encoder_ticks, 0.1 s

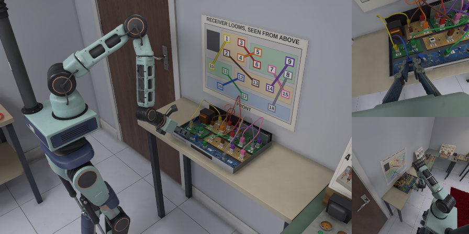R joints 22 58 -23 130 136 62 14, 455 -225 55, 71 0 -70, 1 -100 0, 15. Torso joints 445. Base. Camera -383 -1221 991, 52 65 -55, 75 -65 -6
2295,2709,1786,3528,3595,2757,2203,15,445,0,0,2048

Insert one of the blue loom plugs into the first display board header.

2294,2720,1790,3519,3599,2751,2204,0,445,0,0,2048
